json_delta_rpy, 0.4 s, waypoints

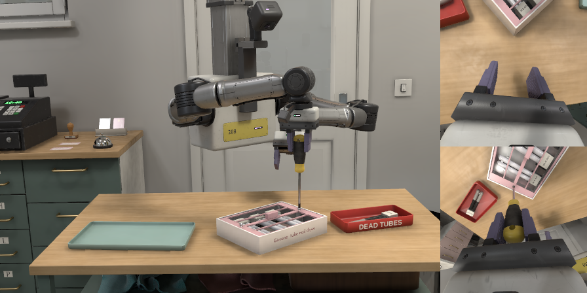R 653 -235 221, 0 0 -100, -80 -60 0, 31. L 483 -132 126, 42 -49 -76, -76 -65 0, 56. Base. Camera 1675 -1148 496, -82 53 -19, 55 84 -3

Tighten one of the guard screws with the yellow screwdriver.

{"right": {"position": {"x": 0.2, "y": -0.2, "z": -2.0}, "rotation": {"roll": 0.0, "pitch": 0.0, "yaw": -50.4}, "grip": 0.23}, "left": {"position": {"x": -0.4, "y": 0.1, "z": -0.1}}, "base": {"forward": -0.1, "left": -0.1, "turn_left": 0.0}}
